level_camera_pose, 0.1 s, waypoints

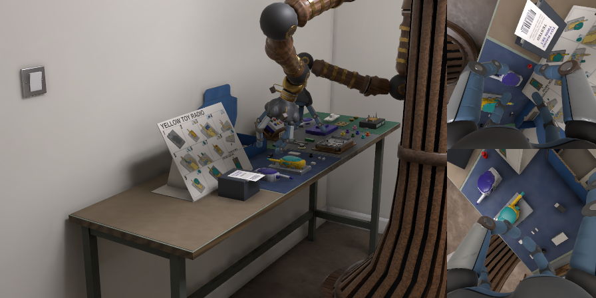R 272 636 2432, -20 93 -29, 52 36 78, 13, tips 0 -16 163, 145 0 158, 1 16 163, -146 0 158. L 164 615 2157, -34 94 9, -72 -20 -67, 80, tips 0 50 179, 50 0 179, 0 -50 179, -50 0 179. Base. Camera 783, 0 28 96, 100 1 0
R568659858480593471552536578013t500500500i500500500m500500500r500500500 L541654789466594509428480433080t500500500i500500500m500500500r500500500 B500500500

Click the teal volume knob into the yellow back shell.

R568659858481594471552535578013i500500501m500501500 L541654789466593509429480432079t500499500
